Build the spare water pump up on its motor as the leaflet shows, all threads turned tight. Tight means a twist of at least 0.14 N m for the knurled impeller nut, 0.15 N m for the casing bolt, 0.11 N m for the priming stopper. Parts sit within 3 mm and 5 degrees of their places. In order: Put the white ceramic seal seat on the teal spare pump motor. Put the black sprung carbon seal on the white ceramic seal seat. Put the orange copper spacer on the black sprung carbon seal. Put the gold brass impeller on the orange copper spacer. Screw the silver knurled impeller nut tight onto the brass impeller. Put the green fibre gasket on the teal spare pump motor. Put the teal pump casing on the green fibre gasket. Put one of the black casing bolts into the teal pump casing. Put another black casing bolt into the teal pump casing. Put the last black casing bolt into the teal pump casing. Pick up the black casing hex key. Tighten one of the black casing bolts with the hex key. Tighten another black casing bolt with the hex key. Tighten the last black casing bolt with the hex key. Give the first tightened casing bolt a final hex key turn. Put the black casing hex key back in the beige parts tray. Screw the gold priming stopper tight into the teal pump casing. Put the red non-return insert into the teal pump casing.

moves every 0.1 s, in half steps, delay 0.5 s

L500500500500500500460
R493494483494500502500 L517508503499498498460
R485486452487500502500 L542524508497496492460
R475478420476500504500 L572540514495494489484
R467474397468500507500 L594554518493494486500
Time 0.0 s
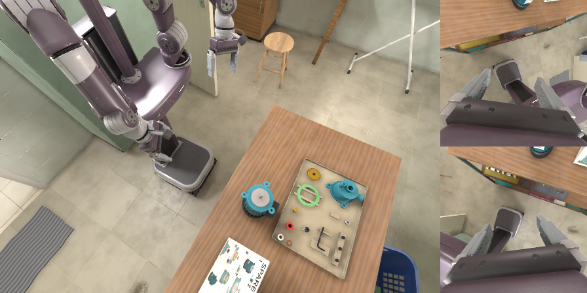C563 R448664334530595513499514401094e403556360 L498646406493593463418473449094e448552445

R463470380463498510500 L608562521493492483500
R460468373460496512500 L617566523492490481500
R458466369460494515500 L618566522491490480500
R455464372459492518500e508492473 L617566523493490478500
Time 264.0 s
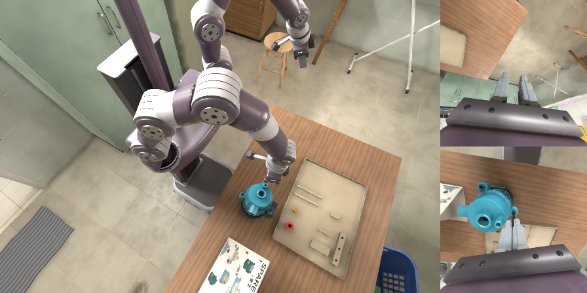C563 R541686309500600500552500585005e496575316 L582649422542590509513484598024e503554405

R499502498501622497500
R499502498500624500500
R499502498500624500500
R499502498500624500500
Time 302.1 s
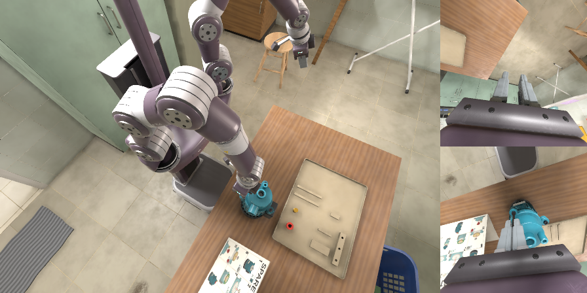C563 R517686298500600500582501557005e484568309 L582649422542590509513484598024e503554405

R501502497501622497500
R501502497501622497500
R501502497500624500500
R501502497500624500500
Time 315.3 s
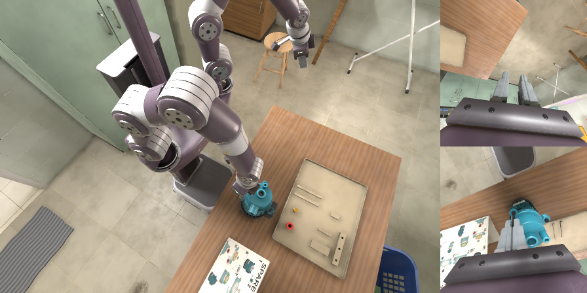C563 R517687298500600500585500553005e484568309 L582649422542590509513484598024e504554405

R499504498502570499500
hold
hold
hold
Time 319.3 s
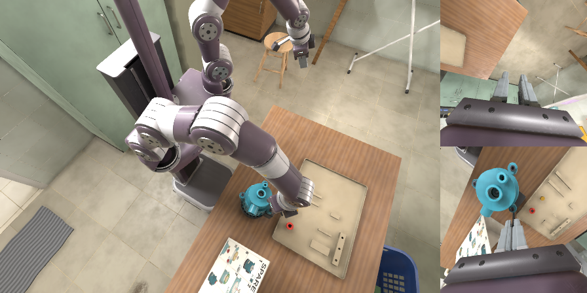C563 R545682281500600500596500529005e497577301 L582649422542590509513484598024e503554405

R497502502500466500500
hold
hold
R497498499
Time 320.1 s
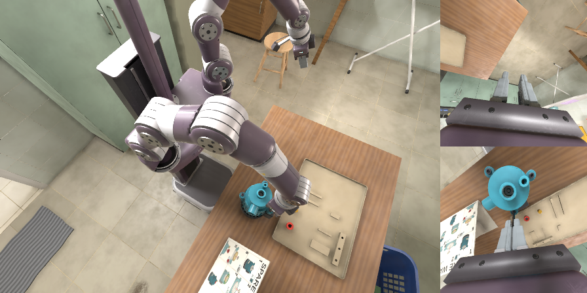C563 R544684282499600500576500565005e497577301 L582649422542590509513484598024e504554405

R499510498
R498510501
R497510502
R496512501
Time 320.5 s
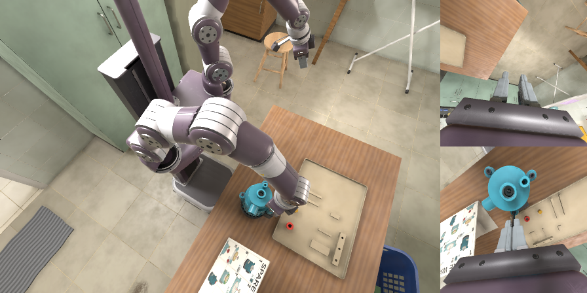C563 R543685282499600500576500565005e497579302 L582648422542590509513484598024e502555405

R497512499
hold
hold
R497500499
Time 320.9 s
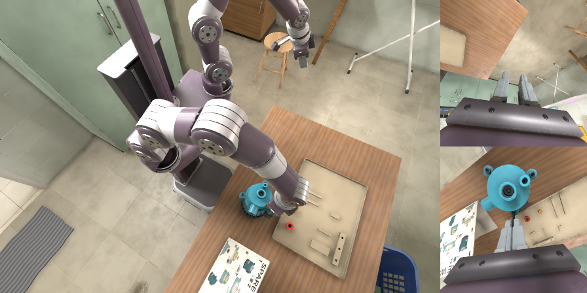C563 R543686282500600499576501565005e497579301 L582648422542590509513484598024e502555405

R496488501502498499500
R496484501
R497486499500500500500
hold
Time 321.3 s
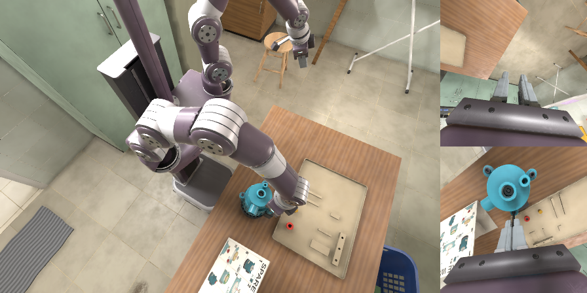C563 R543686282500600500576500565005e497579301 L582649422542590509513484598024e502555405

hold
hold
R498504501
R499508503
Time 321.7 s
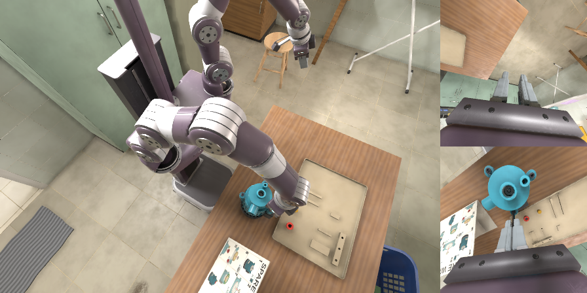C563 R543684282500600500576500565005e496578302 L582649422542590509513484598024e502555405

R499510503
R498508501
R497510499
R497510499
R497512499
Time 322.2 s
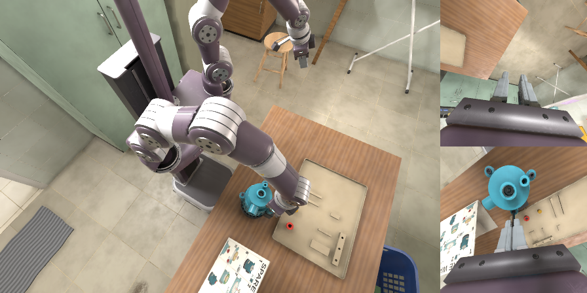C563 R544685283500600500576500565005e497579302 L582649422542590509513484598024e502555405

hold
hold
R497502499
R497496499
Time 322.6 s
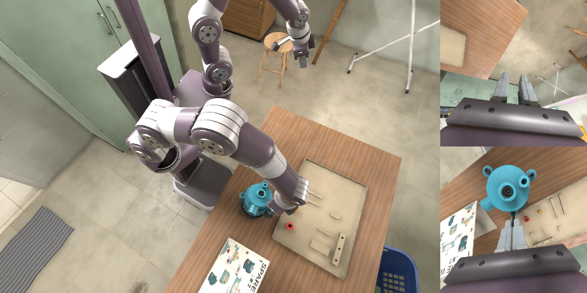C563 R544686283500600500576500565005e497579301 L582648422542590509513484598024e502555405

R497494499
hold
R496500501
R496506501
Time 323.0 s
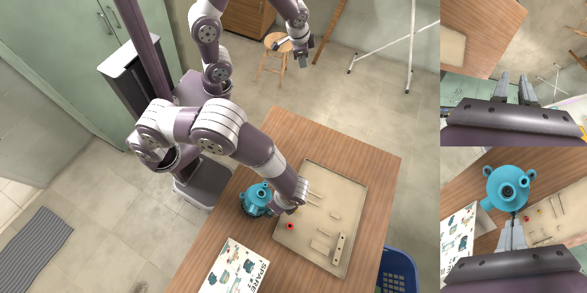C563 R544686283500600500576500565005e497579301 L582649422542590509513484598024e502555405

R497510499
R497510499
hold
hold
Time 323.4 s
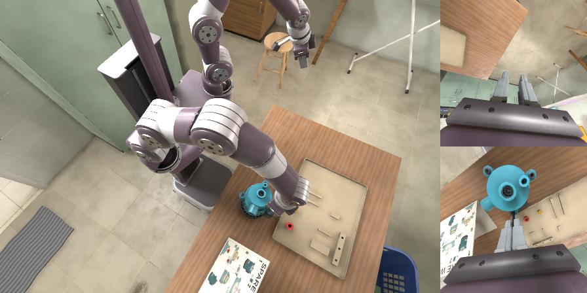C563 R543686283500600500576500565005e497579301 L582649422542590509513484598024e502555405

R498502501500548500500
R500502500500598500500
R500502500500620500500
R499502498502616499500
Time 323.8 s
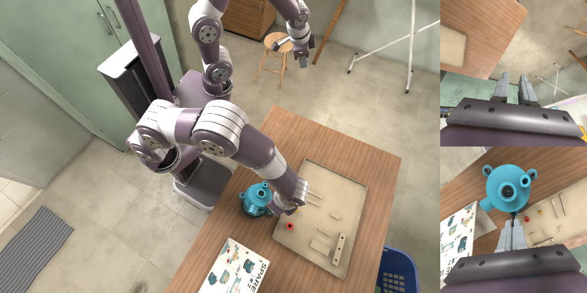C563 R543687283500600500576500565005e498580301 L582649422542590509513484598024e502555405

R499502498502576499500
R497502499500530500500
R497502499
hold
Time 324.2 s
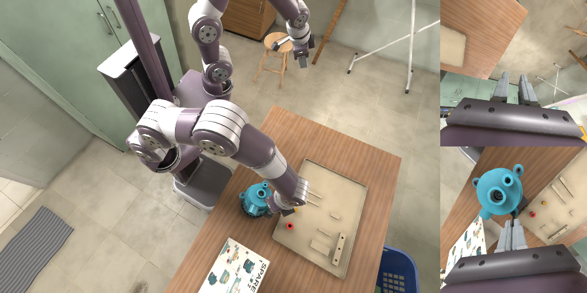C563 R544687283499600500599501517005e498580301 L582649422542590509513484598024e502555405

R497502499502510499500
R499502498502548499500
R499502498500582500500
R499502498500568500500
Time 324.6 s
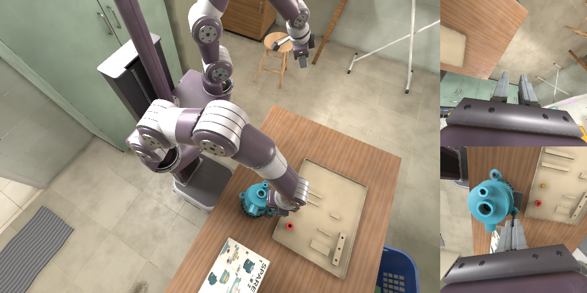C563 R544687283499600500599501484005e498580301 L582649422542590509513484598024e502555405

hold
R499502498501508497500
hold
hold
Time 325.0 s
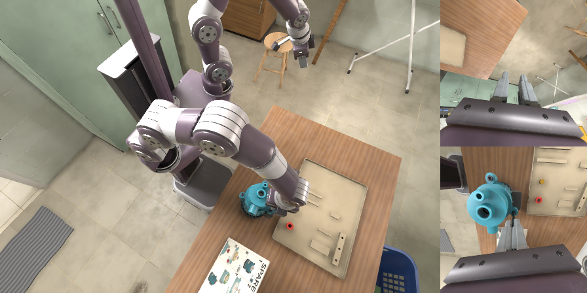C563 R544687283499600500590501456006e498580301 L582649422542590509513484598024e502555405

R497502499501494497500
R497500499501484497500
R497492499
R497482499500494500500
R499470503499494498500
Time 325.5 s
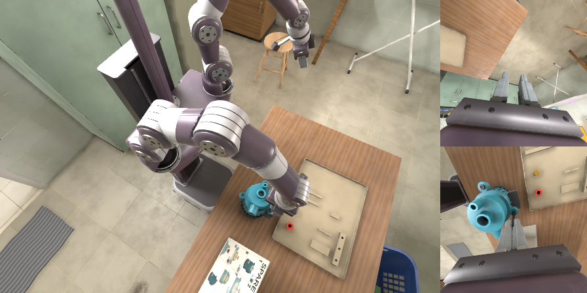C563 R544687283499600500584501446006e498580301 L582649422542590509513484598024e502555405

R500464507496488493500 L495498496498498501500
R504470514494470484500 L487504470488492508500
R508478519492452474500 L478512438477484516500
R511484524493442468500 L470520405465476523500
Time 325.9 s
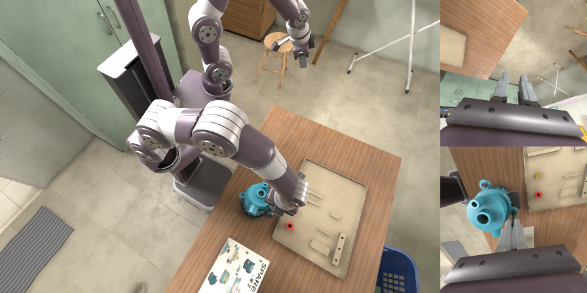C563 R544686282500600501588501452005e497579301 L582649422542590509513484598024e502555405

R511484527492442467500 L464524382459472528500
R512484528492440467500 L461526367454468531500
R511482531490440468500 L459524361449466535500
R511480531490440468500 L458522359446466534500e543500488
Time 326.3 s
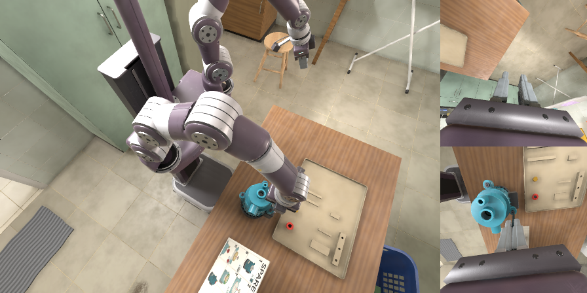C563 R545680285508600498594492466005e492574304 L581649418538592506510489599024e503555405

R511480531492440467500 L459520361447466533500e547502483
R511480531492440467500 L459520361447468533500
R511482534492440467500 L461518360446468534500
R509480535492440467500e469526501 L463516359446466534500e527512487
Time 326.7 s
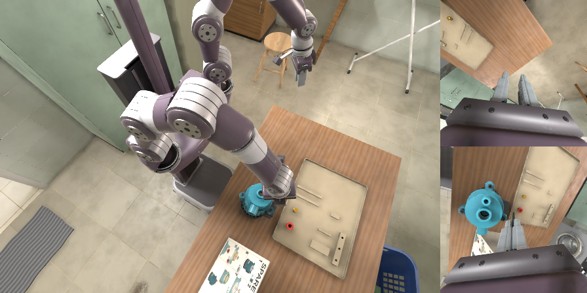C563 R548677290531595500595469509005e485571307 L574655394520597486487517598024e508556403

R507478536494440466500e487516495 L465514362447464533500e544530465
R507478536494438466500 L467514368449466532500
R509478535491438465500e510504483 L472510379452470530500
R505482535491440465500 L476510400459474525500
